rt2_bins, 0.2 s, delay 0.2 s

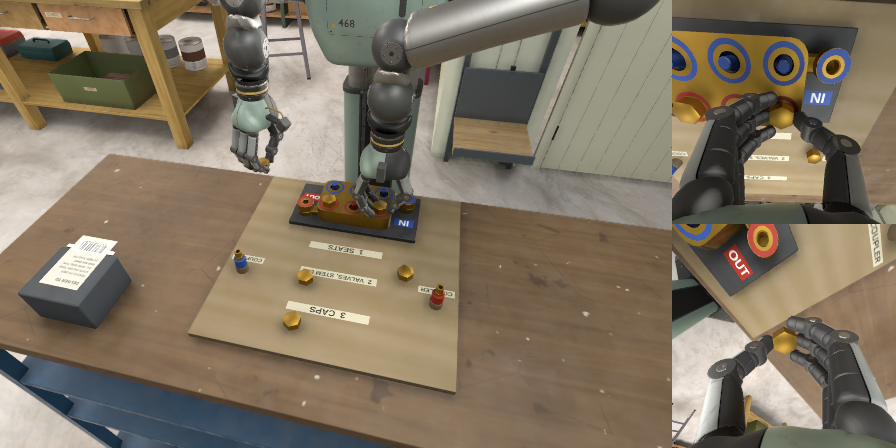R 386 -185 121, 4 -2 -100, 90 -43 5, 22, tips 0 -20 145, 23 12 145, 0 20 147, -23 13 145. L 421 80 74, 0 0 -100, 3 100 0, 23, tips 0 18 144, 23 -16 146, 0 -23 147, -23 -16 146. Base. Camera 1013 140 618, -68 -18 -71, -24 97 -2

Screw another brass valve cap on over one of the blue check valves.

0 128 128 128 128 128 128 240 128 128 128 128 128 128 128 128 128 128 128 128 128 128 128 127 128 46 238 128 128 128 128 128 128 128 129 128 128 128 128 128 128 128
